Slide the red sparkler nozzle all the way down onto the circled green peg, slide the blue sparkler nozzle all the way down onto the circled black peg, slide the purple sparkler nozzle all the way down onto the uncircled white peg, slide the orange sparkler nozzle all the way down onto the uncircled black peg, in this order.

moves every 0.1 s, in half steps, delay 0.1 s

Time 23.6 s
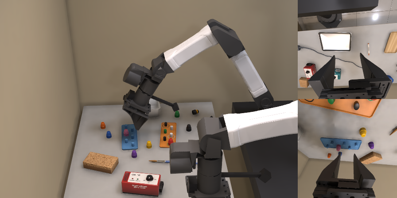C531 R479738606446584499494495400039 L543712463500600500502500400075

R403510533500504498504
R423520527
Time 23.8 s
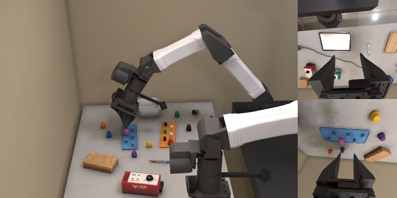C531 R468738609445584499493495400043 L543712464500600500501500400075

R438530519
R461534513
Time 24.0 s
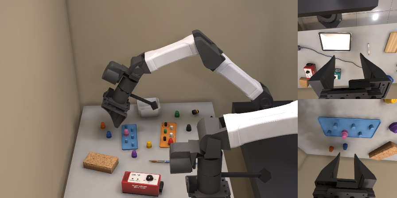C531 R460739611445584500492495400043 L543712464500600500501500400075

R483534506
R495522505
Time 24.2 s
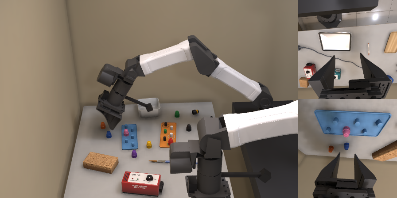C531 R457742612446584500492495400043 L543712463500600500502500400075

R498512502
hold
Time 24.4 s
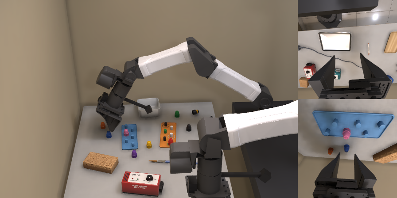C531 R457744612446584500492495400043 L543712463500600500502500400075

hold
R490520503
R482536504
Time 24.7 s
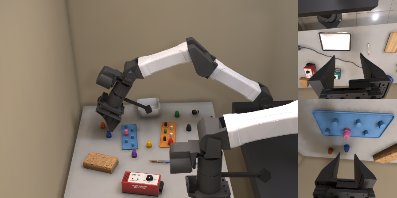C531 R456744612446584500492495400043 L543712464500600500502500400075

R482540504
R486532504
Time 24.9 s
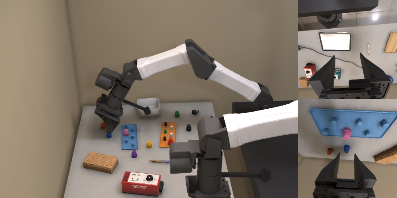C531 R455747613446584500492495400043 L543712464500600500502500400075

R490518501
hold
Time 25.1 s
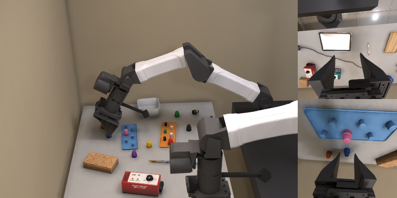C531 R454750613447585500492495400043 L543712463500600500502500400075

hold
R500504502500500500460
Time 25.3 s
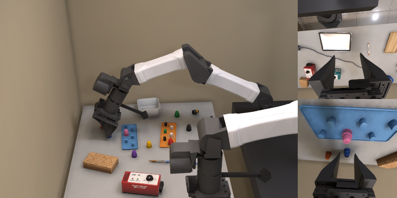C531 R453751613446584500492495400043 L543712464500600500501500400075

R500504502500500500460
R500506504500500498464
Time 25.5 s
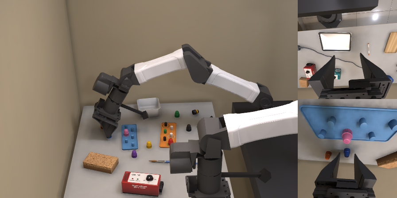C531 R453751612446584500492495400036 L543712463500600500502500400075

hold
R502504502
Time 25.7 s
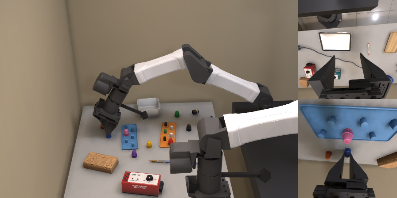C531 R453751613446584500492495400016 L543712464500600500501500400075

hold
hold
R504480500
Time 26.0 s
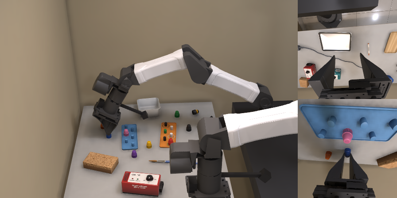C531 R453751613446584500492495400016 L543712463500600500501500400075

R506452501
R521426510500500500500
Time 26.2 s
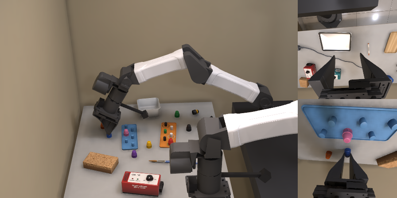C531 R453749613447585500492495400016 L543712463500600500502500400075

R540414513
R569424524
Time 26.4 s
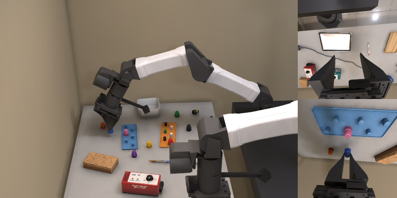C531 R456743614448585500492495400016 L543712464500600500502500400075

R594450531500500504500
R613478533
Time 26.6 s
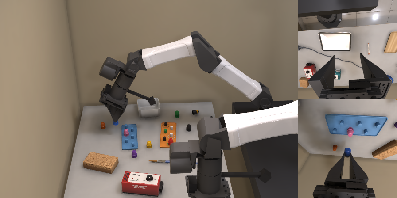C531 R463736616447585500492495400016 L543712463500600500502500400075

R616494531
R620506530
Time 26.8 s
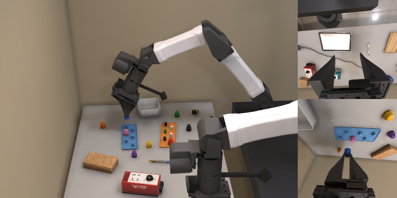C531 R474734620446584501492496400016 L543712464500600500501500400075

R629510531
R623512532
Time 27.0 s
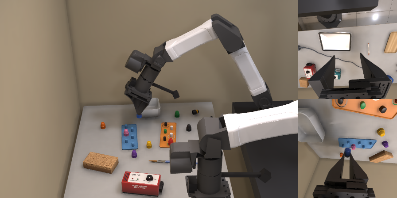C531 R486735623447585501492496400016 L543712464500600500501500400075

R612514531
R587528522
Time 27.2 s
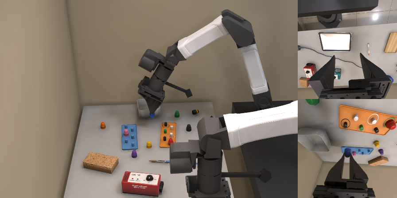C531 R498736626447585501492496400016 L543712463500600500502500400075

R562544513
R535546508
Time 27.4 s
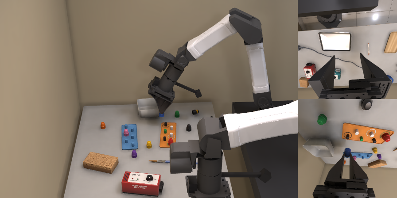C531 R505739628447585501492496400016 L543712463500600500501500400075

R514536502
R500518502
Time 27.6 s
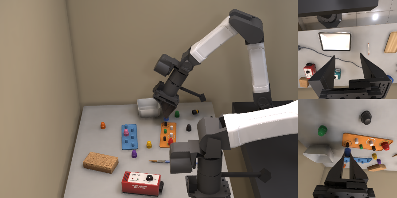C531 R509744629447585500492495400016 L543712464500600500501500400075

hold
hold
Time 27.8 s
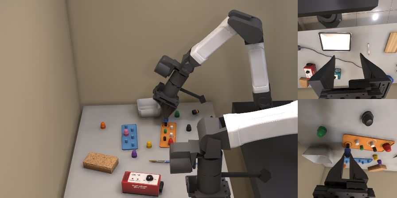C531 R508745629446584501492496400016 L543712464500600500502500400075

hold
R504508500
R504512500
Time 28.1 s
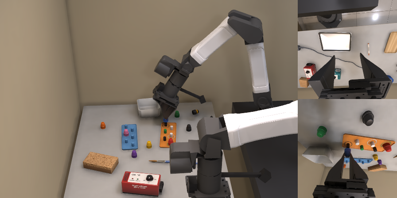C531 R508745629446584501492496400016 L543712463500600500502500400075

R504516498
R502522500
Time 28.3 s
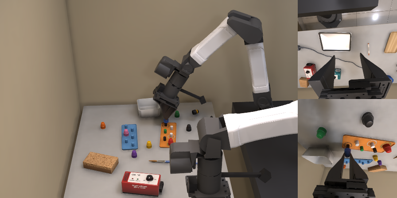C531 R508746629446584501492496400016 L543712463500600500502500400075

R502528502
R504532498
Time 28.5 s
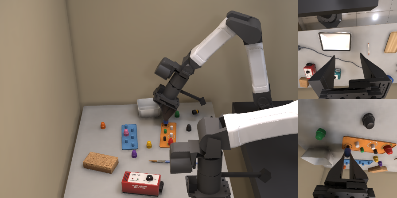C531 R508747629446584501492496400016 L543712464500600500501500400075

R506524497500500498500
hold
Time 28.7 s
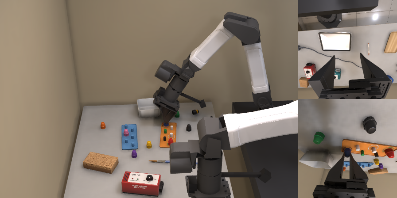C531 R508750629446584501492496400016 L543712463500600500502500400075

hold
R504508500
R504508500500500498515
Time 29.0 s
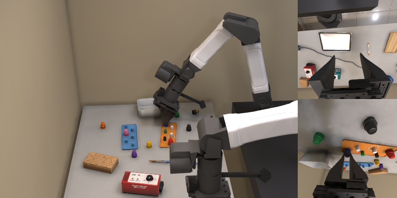C531 R508750629446584501492496400016 L543712464500600500502500400075

hold
hold
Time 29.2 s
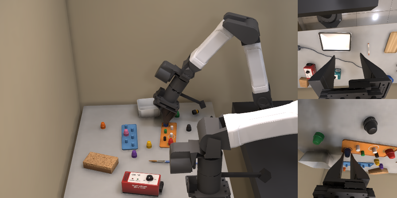C531 R508750629446584501492496400030 L543712464500600500501500400075

hold
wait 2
R504482496500498498500
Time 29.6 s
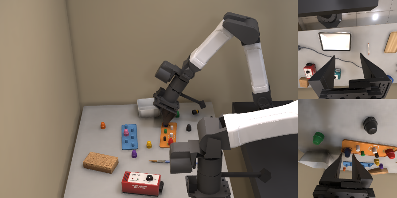C531 R508750629446584501492496400031 L543712464500600500501500400075

R499458488500496498500
R479440462500492498500
